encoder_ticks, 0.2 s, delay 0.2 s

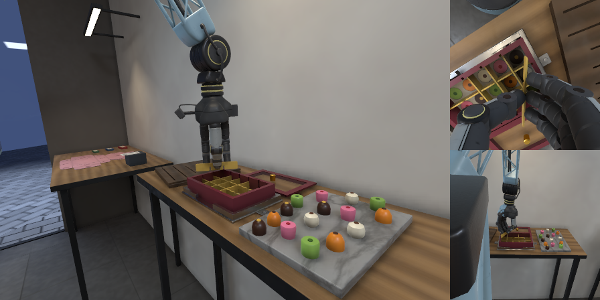R joints 40 34 20 114 -13 33 -63, 619 -216 91, 5 6 -100, 63 77 8, 0, tips 0 -12 176, 30 10 178, 0 10 178, -30 10 178. Torso joints 570. Camera 221 -690 232, 66 73 -18, 73 -68 -6
2499,2434,2281,3350,1902,2419,1336,0,0,-12,176,30,10,178,0,10,178,-30,10,178,570

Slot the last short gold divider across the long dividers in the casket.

2646,2483,2364,3286,1819,2503,981,0,0,-3,171,30,4,176,0,5,176,-30,6,177,569
